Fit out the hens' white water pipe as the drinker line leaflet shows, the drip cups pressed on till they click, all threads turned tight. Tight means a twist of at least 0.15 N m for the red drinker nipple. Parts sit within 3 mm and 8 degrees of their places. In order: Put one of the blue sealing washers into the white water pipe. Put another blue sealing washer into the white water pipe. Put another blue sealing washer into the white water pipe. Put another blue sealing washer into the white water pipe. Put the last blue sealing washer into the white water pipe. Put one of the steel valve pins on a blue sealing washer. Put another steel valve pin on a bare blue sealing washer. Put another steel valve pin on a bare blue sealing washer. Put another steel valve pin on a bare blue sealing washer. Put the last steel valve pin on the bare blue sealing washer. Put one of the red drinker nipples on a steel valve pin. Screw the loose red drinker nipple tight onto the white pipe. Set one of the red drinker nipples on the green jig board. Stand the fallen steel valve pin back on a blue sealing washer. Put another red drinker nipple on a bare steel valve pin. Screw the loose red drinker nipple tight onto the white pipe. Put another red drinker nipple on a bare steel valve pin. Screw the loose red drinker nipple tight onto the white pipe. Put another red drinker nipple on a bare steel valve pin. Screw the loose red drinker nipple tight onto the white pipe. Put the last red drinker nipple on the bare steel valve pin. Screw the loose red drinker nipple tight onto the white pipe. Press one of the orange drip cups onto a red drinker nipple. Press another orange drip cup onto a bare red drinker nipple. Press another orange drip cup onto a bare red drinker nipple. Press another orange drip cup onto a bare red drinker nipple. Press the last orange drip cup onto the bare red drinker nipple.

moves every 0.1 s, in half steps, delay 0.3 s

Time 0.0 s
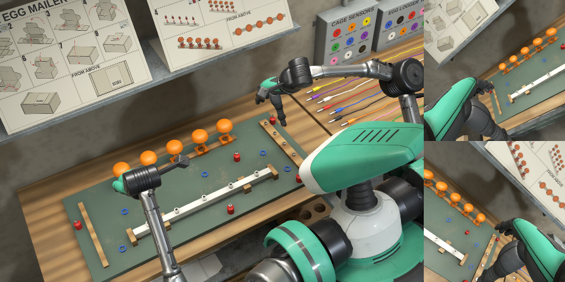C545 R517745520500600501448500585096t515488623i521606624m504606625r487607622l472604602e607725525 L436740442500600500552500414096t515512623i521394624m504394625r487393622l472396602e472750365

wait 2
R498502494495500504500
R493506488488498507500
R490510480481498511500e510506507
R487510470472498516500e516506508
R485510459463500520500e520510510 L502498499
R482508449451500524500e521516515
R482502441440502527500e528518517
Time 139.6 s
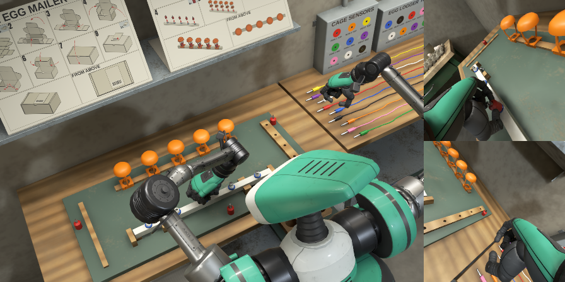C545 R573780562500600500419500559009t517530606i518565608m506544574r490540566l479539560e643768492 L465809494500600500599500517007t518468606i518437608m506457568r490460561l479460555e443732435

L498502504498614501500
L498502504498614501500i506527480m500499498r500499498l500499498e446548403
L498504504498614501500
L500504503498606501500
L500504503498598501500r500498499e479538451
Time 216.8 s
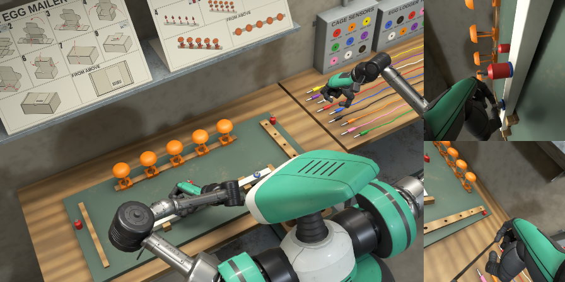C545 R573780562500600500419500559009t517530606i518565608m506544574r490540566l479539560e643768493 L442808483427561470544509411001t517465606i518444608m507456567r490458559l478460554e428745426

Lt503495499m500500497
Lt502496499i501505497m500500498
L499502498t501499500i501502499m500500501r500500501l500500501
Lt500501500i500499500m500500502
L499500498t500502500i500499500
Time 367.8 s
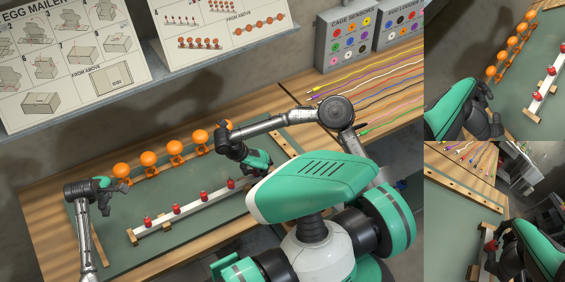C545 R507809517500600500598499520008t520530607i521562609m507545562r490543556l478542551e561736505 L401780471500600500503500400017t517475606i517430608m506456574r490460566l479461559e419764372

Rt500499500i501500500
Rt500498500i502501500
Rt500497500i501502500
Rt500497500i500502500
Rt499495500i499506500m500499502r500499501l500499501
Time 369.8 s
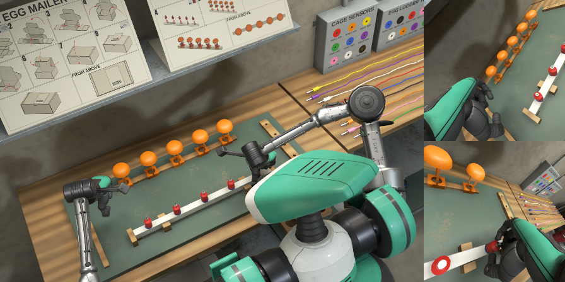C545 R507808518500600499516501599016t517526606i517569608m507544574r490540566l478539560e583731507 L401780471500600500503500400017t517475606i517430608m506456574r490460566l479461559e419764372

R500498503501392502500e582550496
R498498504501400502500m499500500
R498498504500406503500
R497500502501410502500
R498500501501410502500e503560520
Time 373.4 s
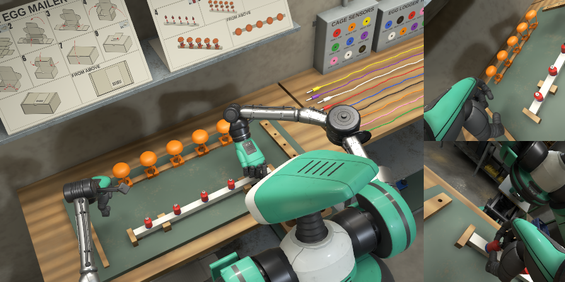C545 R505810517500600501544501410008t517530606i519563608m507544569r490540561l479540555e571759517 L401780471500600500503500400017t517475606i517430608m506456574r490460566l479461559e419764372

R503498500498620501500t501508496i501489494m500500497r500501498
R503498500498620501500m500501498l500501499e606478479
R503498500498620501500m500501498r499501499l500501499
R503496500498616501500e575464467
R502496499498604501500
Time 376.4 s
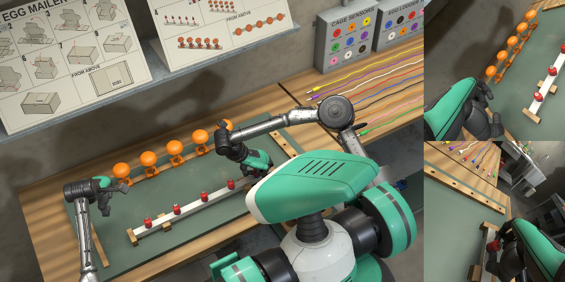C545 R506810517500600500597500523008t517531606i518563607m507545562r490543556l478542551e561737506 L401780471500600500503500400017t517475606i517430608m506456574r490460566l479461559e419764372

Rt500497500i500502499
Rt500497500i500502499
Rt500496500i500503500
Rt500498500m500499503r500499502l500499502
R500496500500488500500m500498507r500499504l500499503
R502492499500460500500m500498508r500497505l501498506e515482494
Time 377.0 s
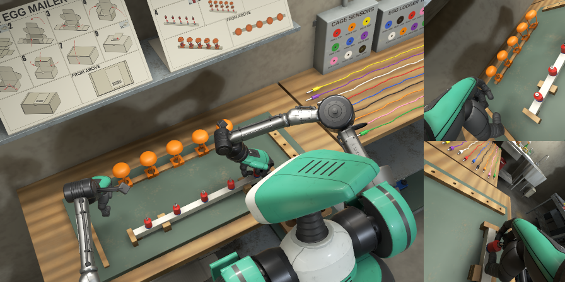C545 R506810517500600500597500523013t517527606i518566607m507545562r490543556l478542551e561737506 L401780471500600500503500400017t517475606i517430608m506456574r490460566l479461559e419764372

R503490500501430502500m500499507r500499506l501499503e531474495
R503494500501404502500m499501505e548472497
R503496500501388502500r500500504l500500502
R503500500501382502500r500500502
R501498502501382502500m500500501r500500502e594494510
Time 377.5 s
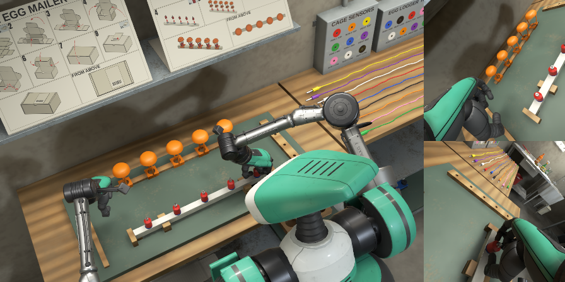C545 R506809518500600500584500555015t517526606i518568607m507543571r490540562l478540556e564734505 L401780471500600500503500400017t517475606i517430608m506456574r490460566l479461559e419764372

R501498502501382502500r500500501l500500502
R501498502501380502500
R501498502501380502500e623556518
R501498504501384502500l501499501
R501498504501390502500
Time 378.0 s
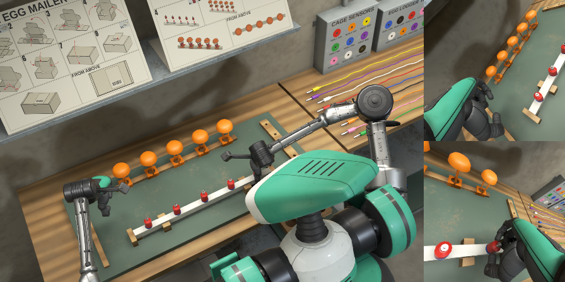C545 R507809518500600499494501600015t517526606i518568607m506544574r490541566l478540558e586732507 L401780471500600500503500400017t517475606i517430608m506456574r490460566l479461559e419764372

R500498503502396503500e572548496
R498500501501404502500
R498500504500410503500
R498500504498412501500
R498500504501408502500e494562522 Le500500500
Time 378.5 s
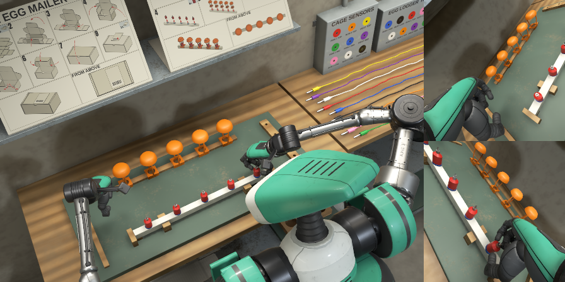C545 R507808518501600500413501550015t517526606i518568607m506544574r490540566l479539560e611745509 L401780471500600500503500400017t517475606i517430608m506456574r490460566l479461559e419764372

R498500501501404502500
R500502500501396502500
R497498500501386502500
R496500498501382502500e409522528
R498500497503380500500
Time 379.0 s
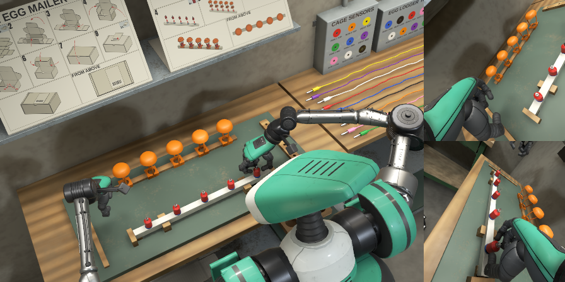C545 R506809518501600500404501471015t517526606i518568607m506544574r490540566l479539560e612758513 L401780471500600500503500400017t517475606i517430608m506456574r490460566l479461559e419764372

R498500497503380500500e391506514
R499502496502380499500
R499502496502380499500e390496497
R500502497504382499500
R500504497504396499500e421474484
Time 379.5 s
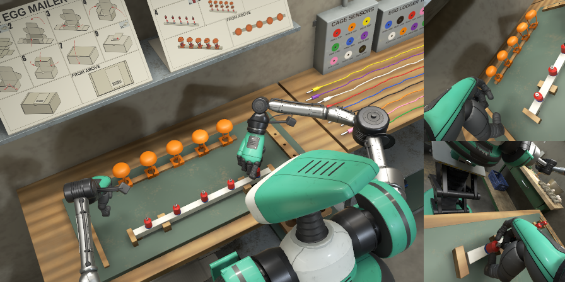C545 R505809518499600500477500403015t517526606i518568607m506544574r490540566l479539560e590764519 L401780471500600500503500400017t517475606i517430608m506456574r490460566l479461559e419764372

R500508497503418498500e441458481
R503504500503450498500e465464486
hold
hold
hold
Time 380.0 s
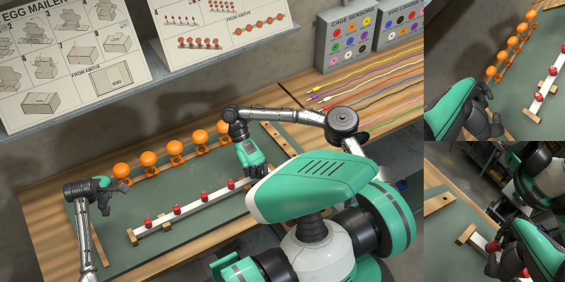C545 R505810517499600500561500421015t517526606i518568607m506544574r490540566l479539560e568760517 L401780471500600500503500400017t517475606i517430608m506456574r490460566l479461559e419764372

R500500500t500502500i500498500
Rt500505500i500495500
hold
Ri500495500
Rt500501500i500501500
Rt500501498i501496498l500500499
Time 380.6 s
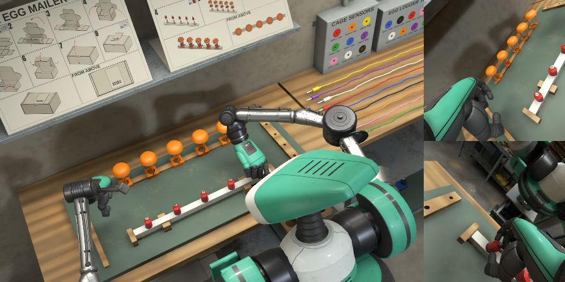C545 R506810517500600500564500423012t517527606i518566607m506544574r490540566l479539560e567758516 L401780471500600500503500400017t517475606i517430608m506456574r490460566l479461559e419764372

Rt501506497i502492496m500500497r500500497l500500497
Rl501500497
R500500500500502500500m500500497r500500497
R501500502500524500500t500504499i500494498m500500497r500500497l501501497
R500500503500554500500m500500497e530502507
R500500503500584500500m500500497r500500497
R500500503498606501500t501505498i501493497m500500497r500500497l500500498e578496512
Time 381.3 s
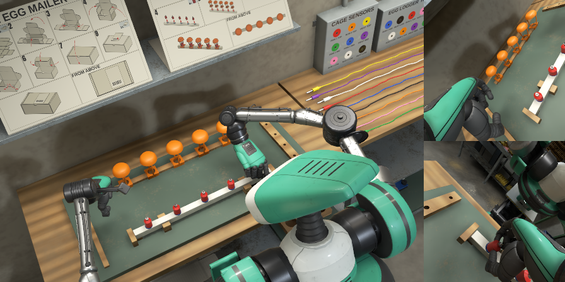C545 R505810517500600500563500423008t518530606i519563607m506544571r490540563l479539557e567758516 L401780471500600500503500400017t517475606i517430608m506456574r490460566l479461559e419764372

R501498502497616500500t501506497i502491496m500500497l500500498
R502498503497620500500t501507497i502490496m500500497r500501497l500500498
R502498503498620501500t501509496i502489495m500500497l500501498e610490493
R502498503498620501500t501510495i502488494m500501498
R503498500498620501500t501511495r499501499e603472474
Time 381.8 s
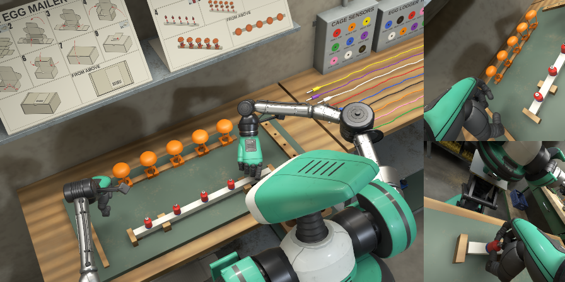C545 R505810518501600501495501400007t517531606i518563608m506544566r490540559l479540553e582758518 L401780471500600500503500400017t517475606i517430608m506456574r490460566l479461559e419764372

R502498499498618501500l500501499
R502498499498608501500r499501499
R500498497498596501500e541450467
R500498497500588500500
R500498497500582500500
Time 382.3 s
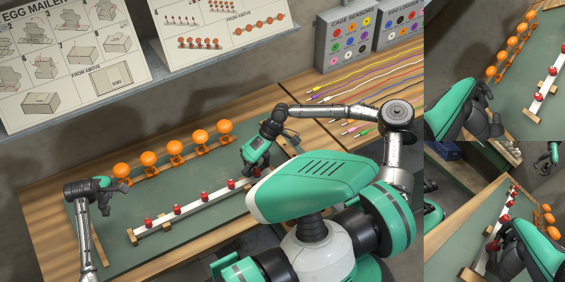C545 R506810519501600500410501456008t517531606i518563608m506545563r490542556l479541551e607753514 L401780471500600500503500400017t517475606i517430608m506456574r490460566l479461559e419764372

R502498496500580500500e498470487
R502500496499582498500e492504506
R500500497500590497500e474514519
R500500497500600497500
R499500498502608499500
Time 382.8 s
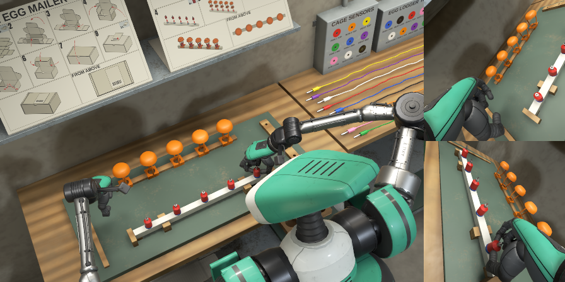C545 R507810518501600499405501532008t517531606i518563608m506545563r490542556l478542550e613742507 L401780471500600500503500400017t517475606i517430608m506456574r490460566l479461559e419764372

R499502496500616497500
R498502497500618497500e380462499
R498502497499620498500
R498502497498620497500e383480487
R499502496498620497500e391486481
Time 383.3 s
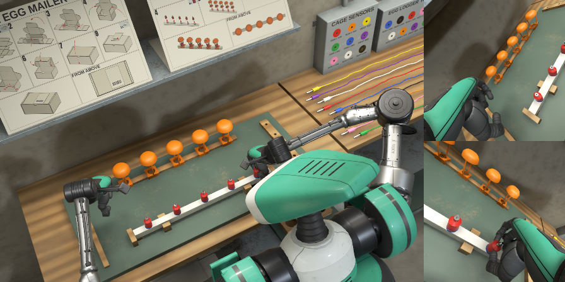C545 R507810518499600499466501594008t517531606i518563608m506545563r490542556l478542550e598739510 L401780471500600500503500400017t517475606i517430608m506456574r490460566l479461559e419764372

R498502497499618496500
R498502497498616497500e417504482
R498502497496602498500e437502482
R496500498499582498500
R497500500499548498500
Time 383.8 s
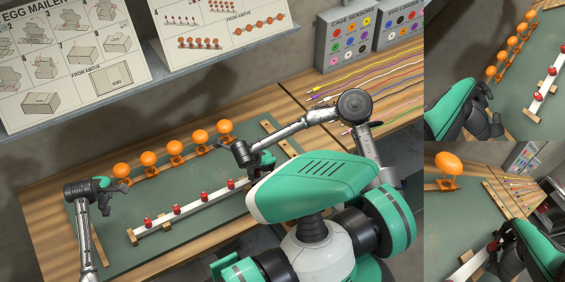C545 R507810518499600500565501576008t517531606i518563608m506545563r490542556l478542550e571734507 L401780471500600500503500400017t517475606i517430608m506456574r490460566l479461559e419764372

R497500500497520500500
hold
hold
Rt502509496i501490495r500501500
Rt501503499i500496499
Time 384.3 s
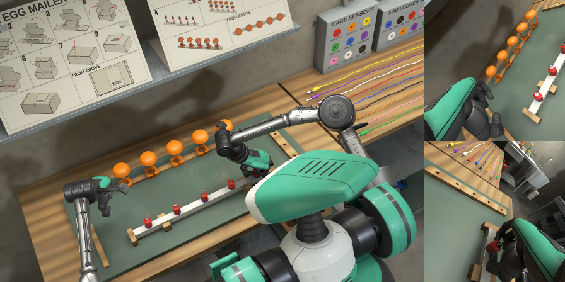C545 R506810518500600501597500526008t517531606i518563608m506545563r490542556l478542550e561736505 L401780471500600500503500400017t517475606i517430608m506456574r490460566l479461559e419764372

Rt500499500i501500500r500499500
Ri501501500r500499500
Rt499498500i500502500
Rt500497500i500502500
Rt499495500i499504500
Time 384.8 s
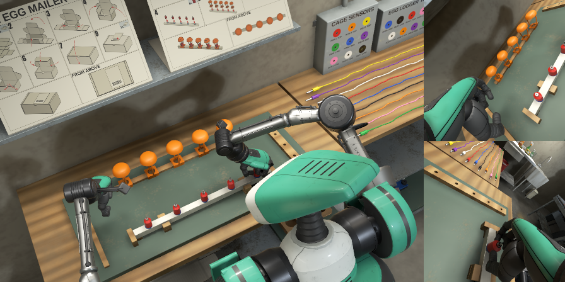C545 R506810518499600500597501526008t517530606i518563608m506545563r490542556l478542550e561736505 L401780471500600500503500400017t517475606i517430608m506456574r490460566l479461559e419764372

R502500499t500497500
Rm500499502r500500502l500499501
Rm500499506l500498505
R500498500500496500500r500499506l500499504
R500494500500476500500m500500506r500499504l501498504
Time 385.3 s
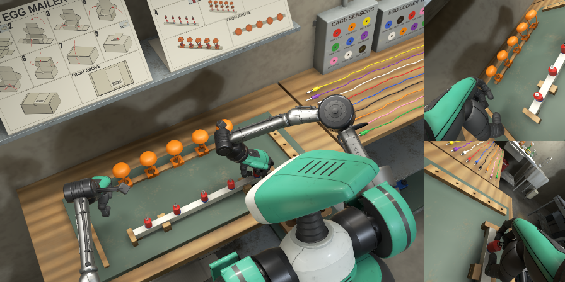C545 R506810517499600500597501526016t516526606i518568608m506545563r490542556l478542550e561736505 L401780471500600500503500400017t517475606i517430608m506456574r490460566l479461559e419764372

R503490500500448500500m500500505l501499504e521480495
R503492500501420502500m500500504r500500502l501499504e539472496
R503496500503398500500r500500502l500500502e556476501
R503498500503388500500m500500501r500500502l500500502
R503500500501388502500t501500500m500500501r500500502e583490508
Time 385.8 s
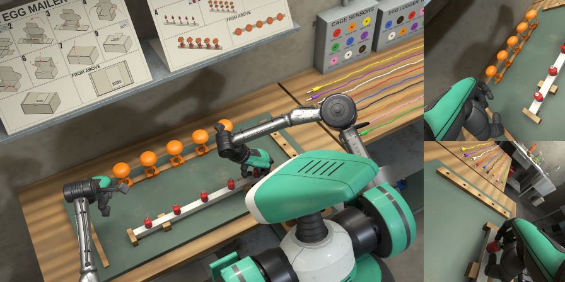C545 R506809518500600499590501543015t516526606i517569608m506543571r490540561l478539556e563734505 L401780471500600500503500400017t517475606i517430608m506456574r490460566l479461559e419764372

R501498502501388502500r500500502
R503498500501386502500r500500502e610528521
R503498500501386502500
R502500503501388502500
R500500503501390502500
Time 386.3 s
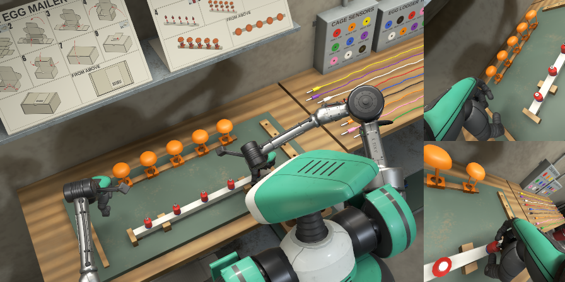C545 R507809518500600499517501598016t517525606i517569608m506543574r490540565l478539559e582731506 L401780471500600500503500400017t517475606i517430608m506456574r490460566l479461559e419764372

R498500504501392502500e586550499
R498498504501398502500
R500498503501406502500
R500498503500412503500
R498500504500414503500e506530508
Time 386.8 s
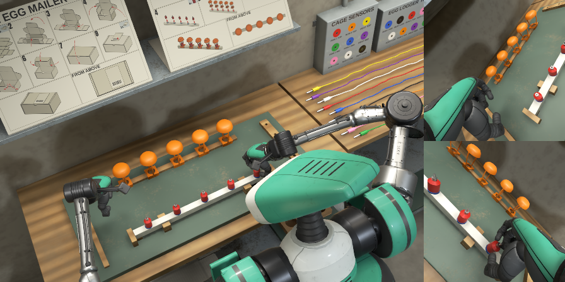C545 R507809518501600500427501568016t517525606i517569608m506543574r490540566l478539559e609743510 L401780471500600500503500400017t517475606i517430608m506456574r490460566l479461559e419764372

R497500502501414502500
R497498502502408499500
R497498500500398500500e451536529
R499500498500392500500
R498500497501388502500e416524528
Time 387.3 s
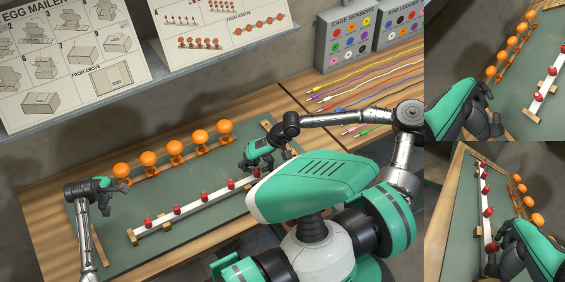C545 R506809518500600500400500495016t517525606i517569608m506543574r490540566l478539559e613752511 L401780471500600500503500400017t517475606i517430608m506456574r490460566l479461559e419764372

R498502497501386502500
R498500497501386502500e395510516
R500502497502386499500
R500500497502386499500e394500499
R500504497502394499500
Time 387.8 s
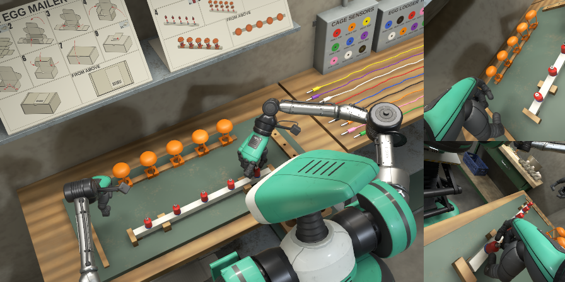C545 R506809518500600500446500416016t517525606i517569608m506543574r490540566l478539559e596760518 L401780471500600500503500400017t517475606i517430608m506456574r490460566l479461559e419764372

R500508497503412500500
R502508499504440499500e452498493
R501504502503472498500
R500500500502492499500
hold
